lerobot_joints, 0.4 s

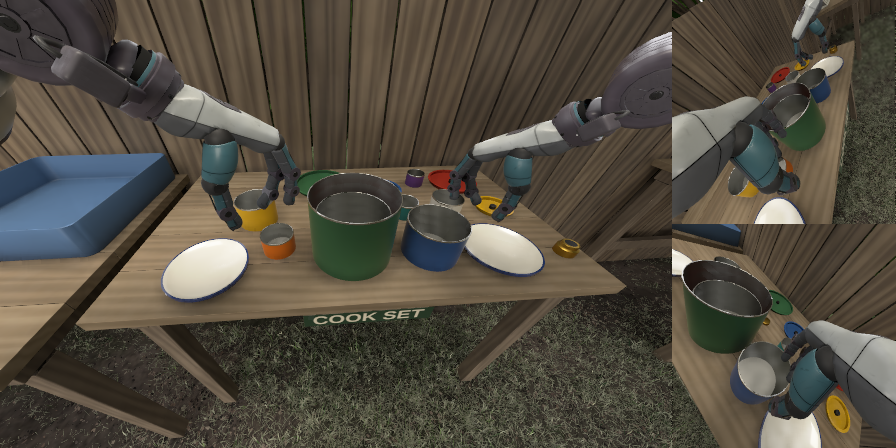R joints -41 100 93 125 88 -67 21, 633 -324 182, -1 0 -100, 90 44 -1, 53, tips 21 12 153, 30 104 154, 6 68 154. L joints 134 58 -71 133 91 -73 31, 561 93 240, 2 1 -100, -67 74 -1, 54, tips 22 -12 154, 30 -104 154, 6 -69 154. Torso joints 278. Base. Head -4 39. Camera 263 -4 438, 77 -5 -63, -7 -100 0
{"right_j1.pos": -41.3, "right_j2.pos": 99.7, "right_j3.pos": 92.8, "right_j4.pos": 124.6, "right_j5.pos": 88.0, "right_j6.pos": -66.6, "right_j7.pos": 20.6, "right_grip.pos": 45, "right_thumb_x.pos": 21.1, "right_thumb_y.pos": 12.5, "right_thumb_z.pos": 153.2, "right_index_x.pos": 30.3, "right_index_y.pos": 104.2, "right_index_z.pos": 154.2, "right_middle_x.pos": 5.6, "right_middle_y.pos": 68.1, "right_middle_z.pos": 154.3, "left_j1.pos": 133.5, "left_j2.pos": 57.7, "left_j3.pos": -71.1, "left_j4.pos": 132.9, "left_j5.pos": 90.7, "left_j6.pos": -73.5, "left_j7.pos": 30.9, "left_grip.pos": 45, "left_thumb_x.pos": 21.6, "left_thumb_y.pos": -12.2, "left_thumb_z.pos": 153.6, "left_index_x.pos": 29.9, "left_index_y.pos": -104.0, "left_index_z.pos": 154.5, "left_middle_x.pos": 6.1, "left_middle_y.pos": -68.8, "left_middle_z.pos": 154.4, "t1.pos": 278.4, "forward.pos": 0.0, "left.pos": 0.0, "turn_left.pos": 0.0, "pan.pos": -3.8, "tilt.pos": 39.2}

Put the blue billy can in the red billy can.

{"right_j1.pos": -43.3, "right_j2.pos": 104.8, "right_j3.pos": 89.9, "right_j4.pos": 121.9, "right_j5.pos": 86.4, "right_j6.pos": -61.6, "right_j7.pos": 19.0, "right_grip.pos": 45, "right_thumb_x.pos": 20.9, "right_thumb_y.pos": 11.9, "right_thumb_z.pos": 152.9, "right_index_x.pos": 30.3, "right_index_y.pos": 104.0, "right_index_z.pos": 154.2, "right_middle_x.pos": 5.5, "right_middle_y.pos": 68.8, "right_middle_z.pos": 154.1, "left_j1.pos": 132.9, "left_j2.pos": 59.6, "left_j3.pos": -70.0, "left_j4.pos": 133.3, "left_j5.pos": 93.5, "left_j6.pos": -73.0, "left_j7.pos": 27.2, "left_grip.pos": 46, "left_thumb_x.pos": 21.7, "left_thumb_y.pos": -11.7, "left_thumb_z.pos": 153.6, "left_index_x.pos": 29.2, "left_index_y.pos": -104.1, "left_index_z.pos": 154.8, "left_middle_x.pos": 6.0, "left_middle_y.pos": -69.3, "left_middle_z.pos": 154.6, "t1.pos": 278.4, "forward.pos": 0.0, "left.pos": 0.0, "turn_left.pos": 0.0, "pan.pos": -3.8, "tilt.pos": 39.2}
